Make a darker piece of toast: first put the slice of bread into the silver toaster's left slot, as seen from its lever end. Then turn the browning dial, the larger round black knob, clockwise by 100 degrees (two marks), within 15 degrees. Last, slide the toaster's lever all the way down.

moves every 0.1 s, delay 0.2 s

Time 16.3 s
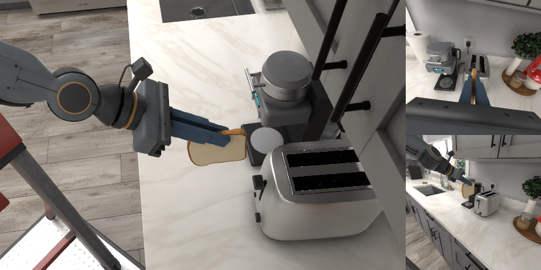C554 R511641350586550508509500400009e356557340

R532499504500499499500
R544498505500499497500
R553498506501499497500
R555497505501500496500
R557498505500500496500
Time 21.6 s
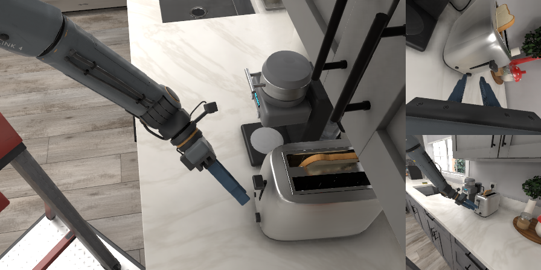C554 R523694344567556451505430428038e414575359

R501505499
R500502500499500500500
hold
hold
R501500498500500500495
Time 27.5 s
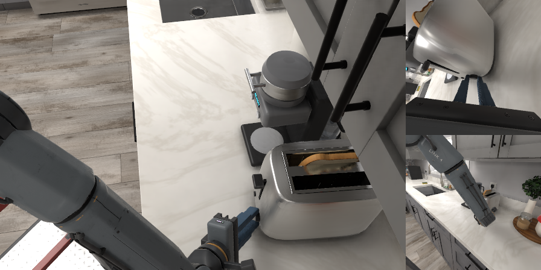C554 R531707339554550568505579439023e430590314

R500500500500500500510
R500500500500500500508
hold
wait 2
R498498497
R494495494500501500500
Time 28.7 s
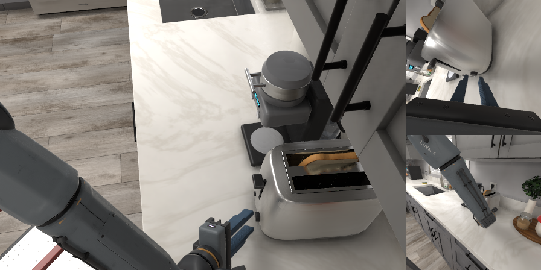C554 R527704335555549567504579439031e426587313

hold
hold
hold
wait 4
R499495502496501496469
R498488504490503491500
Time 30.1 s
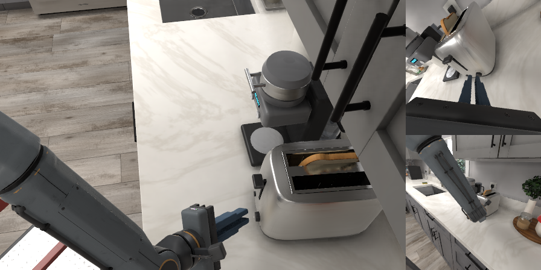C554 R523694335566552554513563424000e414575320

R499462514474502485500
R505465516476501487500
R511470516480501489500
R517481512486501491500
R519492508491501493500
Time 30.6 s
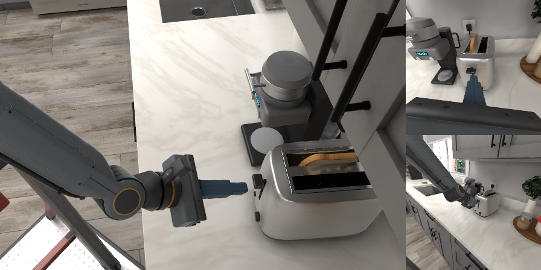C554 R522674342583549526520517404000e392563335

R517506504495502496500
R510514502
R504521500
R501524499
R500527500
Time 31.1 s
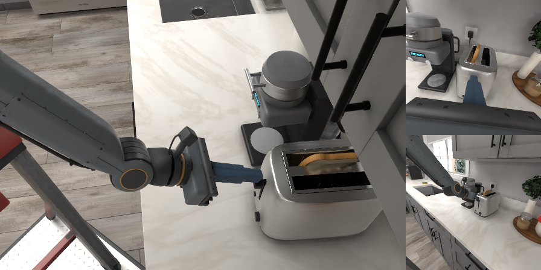C554 R530672346588544517518500402000e395564338

R500527500
R500527500
R500525500
R500519500
R500512500
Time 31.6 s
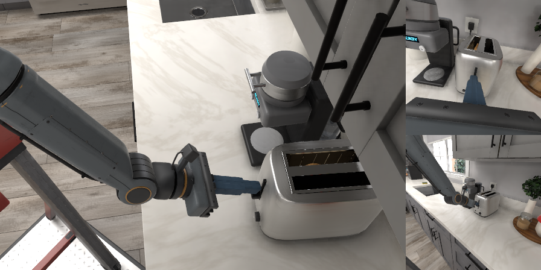C554 R530685346588544517518500402000e406568338

R500505500
hold
hold
R496500500500499501540
R492497499500499501540
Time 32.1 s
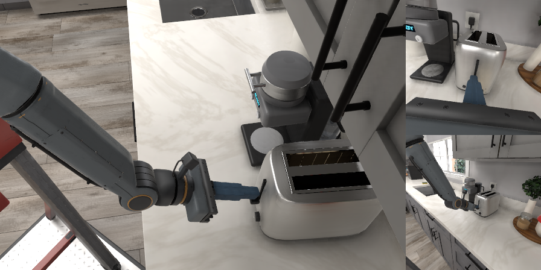C554 R531691346589543516518500402000e411571338

R483490497500500502540
R475484496500500503540
R466477495499500505540
R462475493498501506540
R460473491498502505540
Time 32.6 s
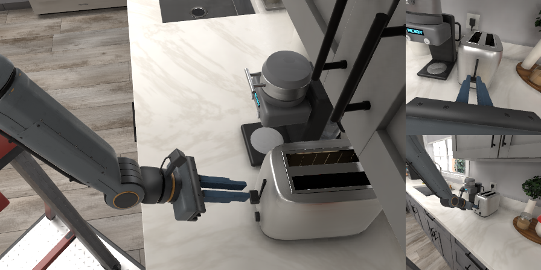C554 R524687345587546517519500402017e403567337

R464477491498502505540
R473482494498502504540
R482489496498501503531
R492495498
hold
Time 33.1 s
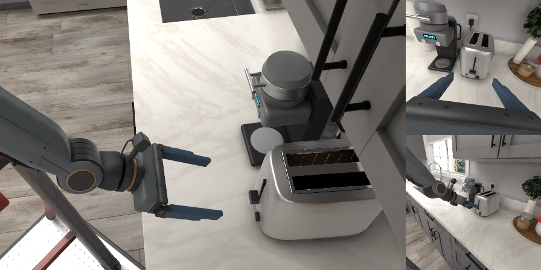C554 R505675341583554513516498401127e376558339

hold
hold
hold
hold
hold
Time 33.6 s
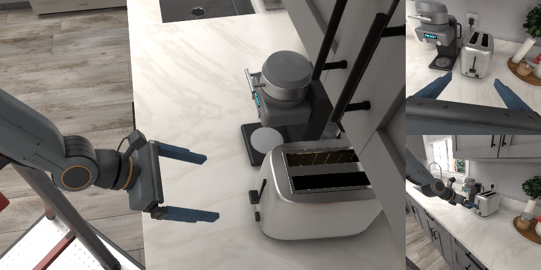C554 R504674341583555513516498401128e373558339

hold
hold
hold
hold
hold
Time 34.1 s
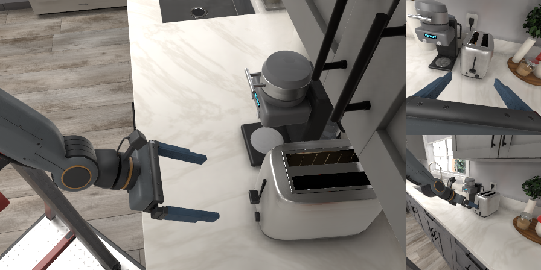C554 R504674341583555513516498401128e373558339

done
